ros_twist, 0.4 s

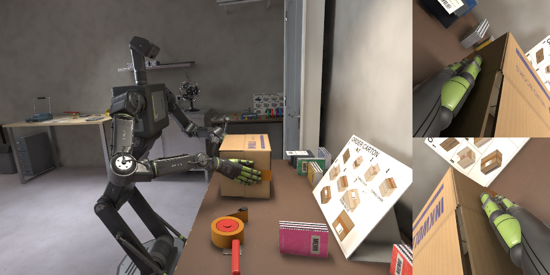R 511 -134 151, 34 93 -16, 84 -38 -39, 32, tips 56 104 74, 26 146 94, 4 157 98, -18 148 94, -40 123 85. L 517 54 157, 32 -93 -16, -85 -36 39, 32, tips 55 -104 74, 26 -145 95, 4 -156 99, -18 -147 95, -40 -123 85. Base. Camera 561 -1187 528, -18 96 -23, 98 17 -7

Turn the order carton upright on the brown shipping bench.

right_twist: {linear: {x: 0.015, y: -0.001, z: 0.087}, angular: {x: 0.00, y: 0.31, z: -0.01}}
right_gripper: {position: 0.029}
right_thumb: {thumb_x: 0.000, thumb_y: 0.000, thumb_z: 0.000}
right_index: {index_x: -0.001, index_y: 0.001, index_z: 0.001}
right_middle: {middle_x: 0.000, middle_y: 0.000, middle_z: 0.000}
right_ring: {ring_x: 0.000, ring_y: -0.003, ring_z: 0.001}
right_little: {little_x: 0.000, little_y: 0.000, little_z: 0.000}
left_twist: {linear: {x: 0.014, y: 0.000, z: 0.085}, angular: {x: 0.01, y: 0.31, z: 0.01}}
left_gripper: {position: 0.028}
left_thumb: {thumb_x: 0.000, thumb_y: 0.000, thumb_z: 0.000}
left_index: {index_x: 0.001, index_y: 0.002, index_z: 0.000}
left_middle: {middle_x: 0.001, middle_y: 0.004, middle_z: 0.004}
left_ring: {ring_x: 0.000, ring_y: 0.000, ring_z: 0.000}
left_little: {little_x: 0.000, little_y: 0.000, little_z: 0.000}
cmd_vel: {linear: {x: 0.000, y: 0.000}, angular: {z: 0.000}}
